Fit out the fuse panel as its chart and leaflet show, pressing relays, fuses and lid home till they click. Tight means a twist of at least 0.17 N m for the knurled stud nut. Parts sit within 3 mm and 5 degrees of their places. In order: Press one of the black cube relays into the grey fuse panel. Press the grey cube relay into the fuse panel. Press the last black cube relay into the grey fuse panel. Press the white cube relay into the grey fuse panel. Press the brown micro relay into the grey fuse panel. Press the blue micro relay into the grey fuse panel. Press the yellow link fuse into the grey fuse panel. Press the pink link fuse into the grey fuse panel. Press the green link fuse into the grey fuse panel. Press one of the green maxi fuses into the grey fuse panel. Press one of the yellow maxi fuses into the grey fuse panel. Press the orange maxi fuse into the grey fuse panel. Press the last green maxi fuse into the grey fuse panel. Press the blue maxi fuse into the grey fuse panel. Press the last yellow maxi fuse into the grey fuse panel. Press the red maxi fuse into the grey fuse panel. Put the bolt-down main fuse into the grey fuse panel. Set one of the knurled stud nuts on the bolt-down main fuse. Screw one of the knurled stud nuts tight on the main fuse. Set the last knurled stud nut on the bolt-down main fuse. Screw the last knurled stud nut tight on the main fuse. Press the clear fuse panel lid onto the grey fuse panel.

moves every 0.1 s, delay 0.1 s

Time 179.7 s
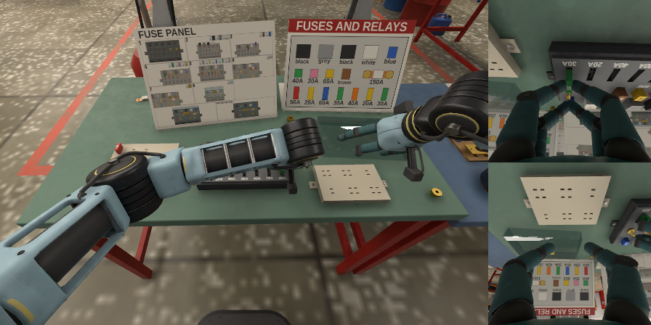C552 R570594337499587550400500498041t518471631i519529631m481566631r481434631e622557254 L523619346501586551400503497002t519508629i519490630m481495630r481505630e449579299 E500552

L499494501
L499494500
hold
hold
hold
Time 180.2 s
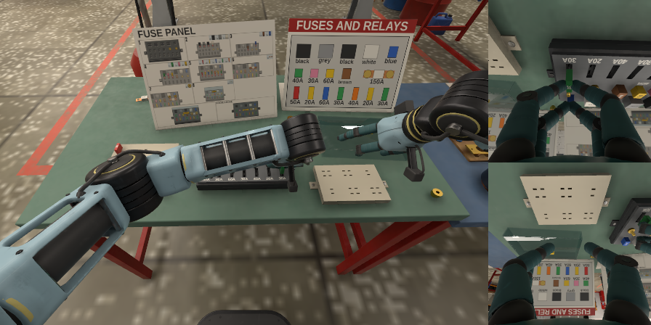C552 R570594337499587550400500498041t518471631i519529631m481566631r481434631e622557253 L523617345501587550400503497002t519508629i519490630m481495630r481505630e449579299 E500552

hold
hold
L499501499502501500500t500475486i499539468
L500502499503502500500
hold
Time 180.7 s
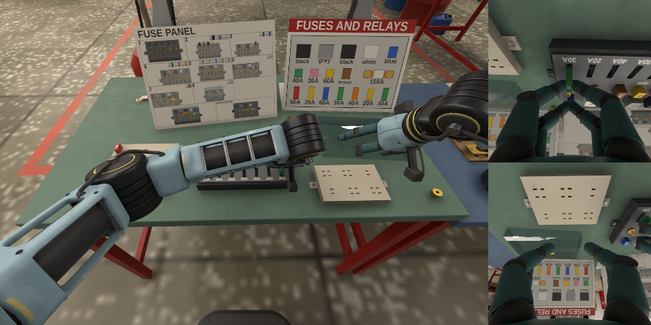C552 R570594337499587550400500498041t518471631i519529631m481566631r481434631e622557253 L523617346501586551400502498002t519508630i519490630m481495630r481505630e448579298 E500552

L500502499
L499504499
L499506499
L498506499
hold
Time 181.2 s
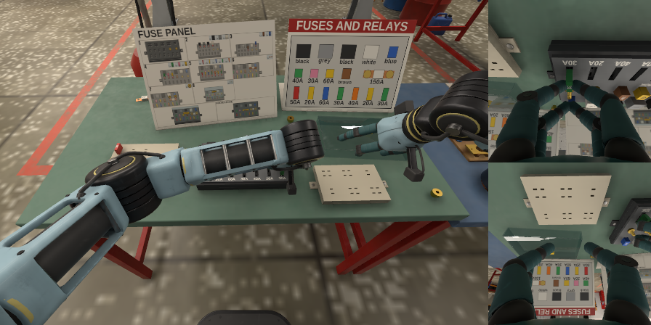C552 R570594337499587550400500498041t518471631i519529631m481566631r481434631e622557253 L523619346502585552400503499002t519508630i519490630m481495630r481505630e448580298 E500552

hold
L499502499
hold
hold
L499505499
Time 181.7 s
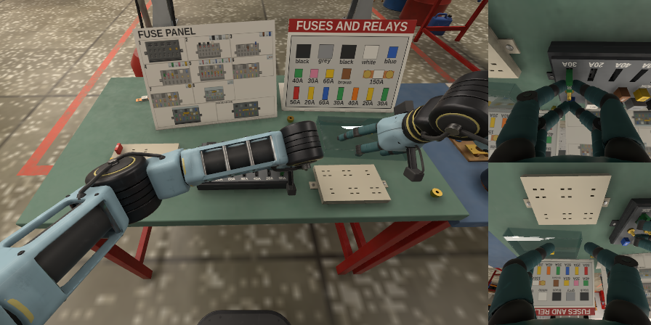C552 R570594337499587550400500498041t518471631i519529631m481566631r481434631e622557254 L523619346502585552400503499002t519509630i519490630m481495630r481505630e448580298 E500552

L499508499
L499511500
L499511500
L499512500
L498512500
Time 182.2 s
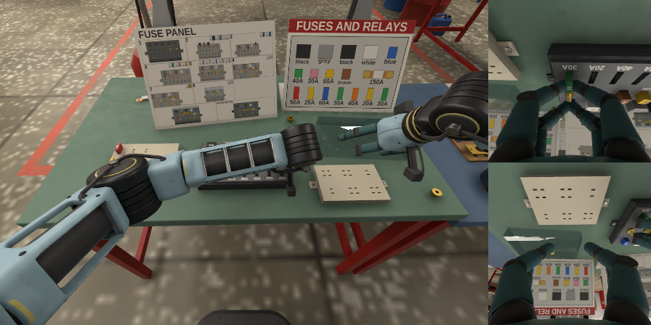C552 R571594337499587550400500498041t518471631i519529631m481566631r481434631e622557254 L523621346502585552400503499002t519509630i519491630m481495630r481505630e448581299 E500552

L498510500
L498508500t500474483i500538471
L498505500
L499501500
L499498500
L499496499
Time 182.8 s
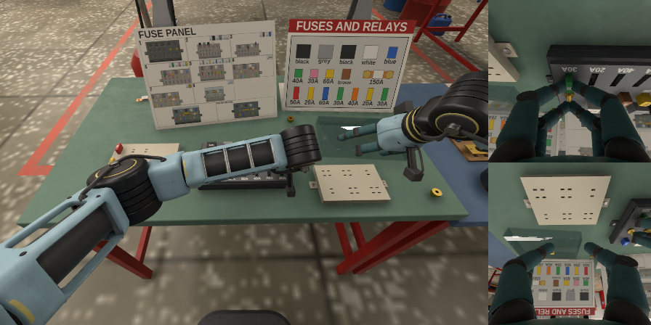C552 R571595337499587550400500498041t518471631i519529631m481566631r481434631e622557254 L523621346502586552400503499002t519508629i519490630m481495630r481505630e448581298 E500552

L499496499
hold
hold
Lt500480489i500531480m500529479r500471479
Lt500493497i500512495m500511495r500489495
Lt500501500i500499500m500499500r500501500
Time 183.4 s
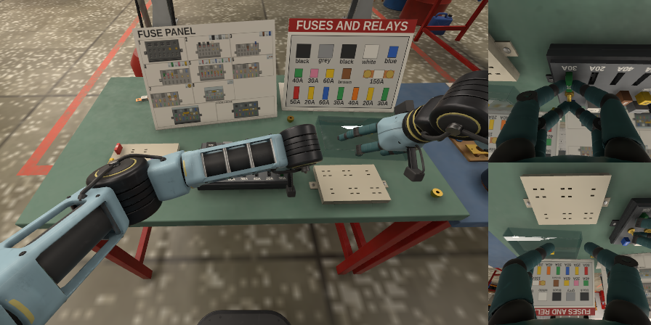C552 R570594337499587550400500498041t518471631i519529631m481566631r481434631e622557253 L523621345502585552400502499002t519508630i519490630m481495630r481505630e448580298 E500552

Lt500503500i500497500m500497500r500503500
Lt500504500i500495500m500495500r500505500
Lt500508500i500493500m500491500r500510500
Li500495500m500491500
Lt499503501i500498500
